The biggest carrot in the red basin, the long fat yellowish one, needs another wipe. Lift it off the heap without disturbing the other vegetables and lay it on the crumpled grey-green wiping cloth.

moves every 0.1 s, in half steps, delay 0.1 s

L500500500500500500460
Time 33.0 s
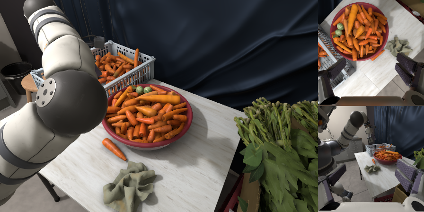C540 R538584253441510580580504559120e525573160 L461586370534593515524506403120e474545304

L506504509500500500460
L518510523500500497460
L536520542497504493500
L554528562496508485500
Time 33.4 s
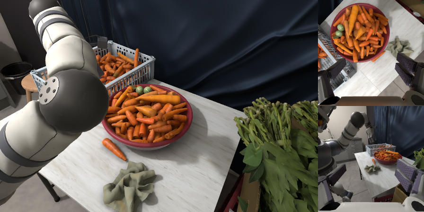C540 R538584253441510580580504559120e525573160 L464588375536592513523505403109e474546308

L567534576493510478460
L571538579491510474471
L575540582492510473500
L576544583493510471500
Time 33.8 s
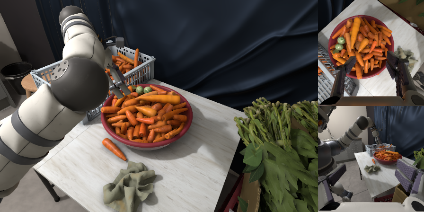C540 R538584253441510580580504559120e525573160 L478596390550587504516495401074e469549324

L578544581493510471500
L577546578493510471500
L575548574492510473500
L572550572494510474500
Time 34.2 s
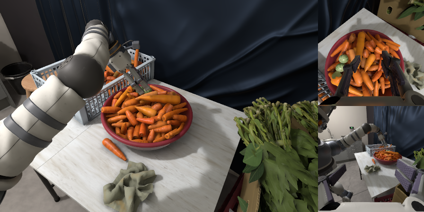C540 R538584253441510580580504559120e525573160 L494605406564577494507486401056e461559342

L561542560498506479500
L545530544500502486500
L529516525
L512508514
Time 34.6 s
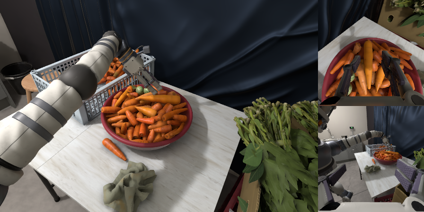C540 R538584253441510580580504559120e525573160 L503612415570570490502484401056e453572354

hold
hold
hold
L507510500
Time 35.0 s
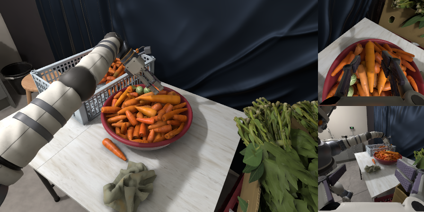C540 R538584253441510580580504559120e525573160 L504612415571570490502484401056e453573354

L513524499
L521540498503500500500
L527548497
L527544497
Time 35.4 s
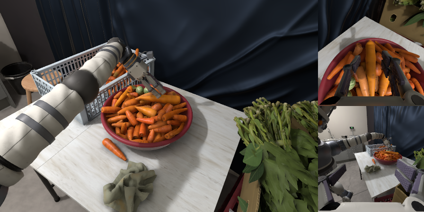C540 R538584253441510580580504559120e525573160 L507619415571569491502485401056e455576354

L519538497
L514528498
R500500500 L512520496
L508512499
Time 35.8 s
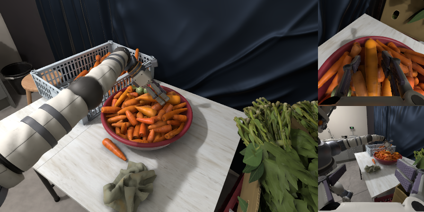C540 R538584253441510580580504559120e525573160 L511625414571569491502486401056e457580353

hold
hold
L498500499500500500471
hold
L500498500
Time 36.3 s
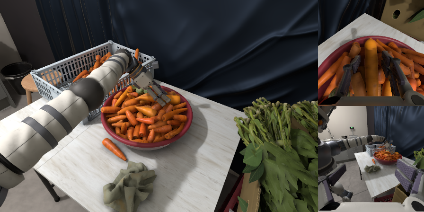C540 R538584253441510580580504559120e525573160 L511626414571569491502486401056e457580353

hold
hold
hold
hold
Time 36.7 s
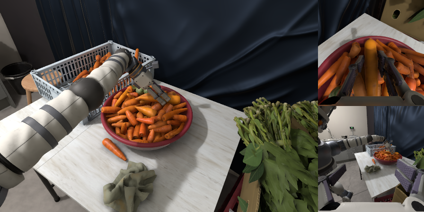C540 R538584253441510580580504559120e525573160 L511626414571570491502486401036e457580353

hold
hold
L500488500
L500470500
L499448492
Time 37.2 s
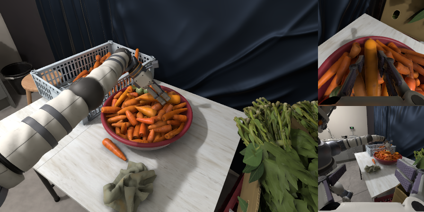C540 R538584253441510580580504559120e525573160 L511623414571570491502485401036e457579353

L496434485
L494438477
L494454474
L495476482
